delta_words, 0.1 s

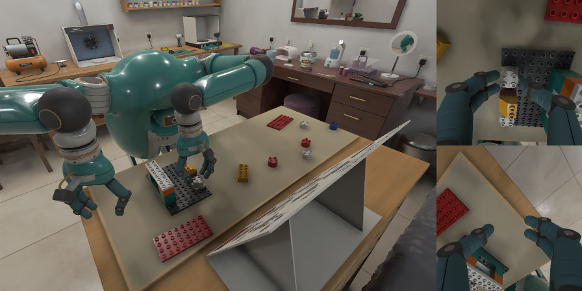R -256 380 325, -5 100 0, -100 -5 3, 46, tips 0 -32 145, 12 31 146, -12 31 146. L -69 427 483, 4 100 1, -82 4 -57, 29, tips 0 24 145, 12 -22 146, -12 -22 146. Base. Camera 1334, -1 56 83, 100 2 0

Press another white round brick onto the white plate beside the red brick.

R right 0 open 1t500500500i500500500m500500500 L right 10 up 13 away 5 open 19t500509500i500491500m500490500 B500500500
